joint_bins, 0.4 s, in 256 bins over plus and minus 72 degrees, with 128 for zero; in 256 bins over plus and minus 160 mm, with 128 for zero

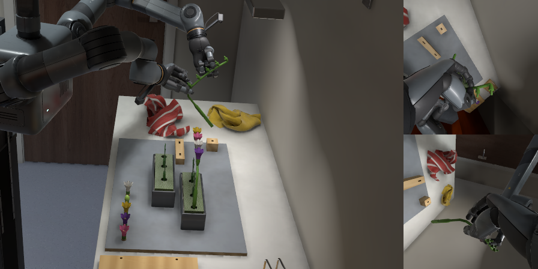R joints 118 34 -95 110 -153 26 -152, 477 228 310, 82 34 -46, -37 93 3, 16, tips 17 31 124, 25 63 125, 6 63 125, -13 40 67. L joints 24 108 -30 106 -32 48 -78, 549 249 375, 42 -90 -9, -15 -17 97, 0, tips 17 -36 107, 24 -51 110, 6 -44 67, -13 -41 60. Torso joints 726. Base. Camera 752 -1475 1092, -11 87 -48, 98 18 9

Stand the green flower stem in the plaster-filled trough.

131 125 128 127 134 134 129 43 128 128 128 128 128 128 128 128 128 128 128 128 129 127 128 128 126 128 130 0 128 128 128 128 128 128 128 127 129 128 128 129 128 128 128 128
